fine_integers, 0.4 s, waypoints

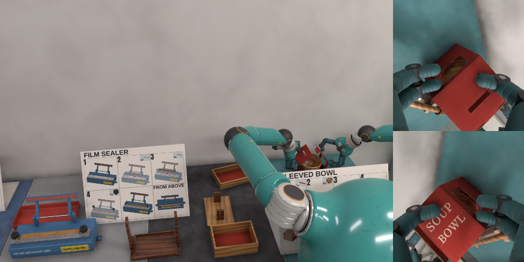R 621 -134 76, 40 48 -78, -70 -39 -60, 47, tips 0 -33 130, 12 31 131, -12 31 130. L 618 3 72, 38 -44 -81, 72 -41 56, 46, tips 0 32 129, 12 -31 131, -12 -31 131. Base. Camera -650 520 1094, 84 -4 -55, -6 -100 -3
62075,-13385,7591,-21777,11707,-1798,4663,0,-3269,12995,1151,3102,13065,-1151,3106,13045,61789,285,7248,22257,12049,1691,4551,0,3189,12926,1151,-3070,13061,-1152,-3075,13081,0,0,0

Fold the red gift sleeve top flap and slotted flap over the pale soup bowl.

61741,-12619,8144,-21594,8631,-1848,4566,0,-3169,12895,1152,3132,13053,-1151,3095,13037,61768,-633,7072,23973,10449,886,4527,0,3199,12937,1152,-3079,13052,-1151,-3063,13073,-1,15,0
